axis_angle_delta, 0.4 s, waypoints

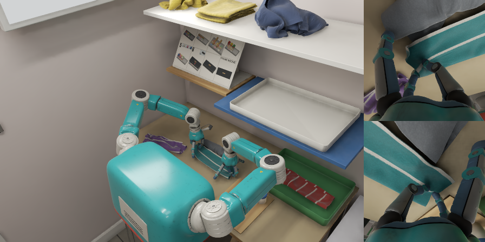R 455 5 13, 1 7 -100, -17 -98 -7, 11, tips 0 7 117, 95 0 110, 0 32 121, -92 0 113. L 455 227 39, 4 -9 -100, 39 -92 10, 0, tips 0 1 124, 75 0 122, 0 -12 125, -75 0 122. Base. Camera -386 -703 1153, 50 63 -59, 74 -67 -8

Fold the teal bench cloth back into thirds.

right position: -0.1 0.1 1.0; rotation: 0.99 -0.12 0.00 0.6; gripper: 0.0; thumb: 0.0 0.9 -0.5; index: -0.9 0.0 0.6; middle: 0.0 -2.1 -0.6; ring: 0.6 0.0 0.5
left position: 0.0 0.0 0.0; gripper: 0.0; thumb: 0.0 -2.0 -1.4; index: 0.0 0.0 0.0; middle: 0.0 2.9 -2.0; ring: -0.1 0.0 0.0
base: 0.0 0.0 0.0
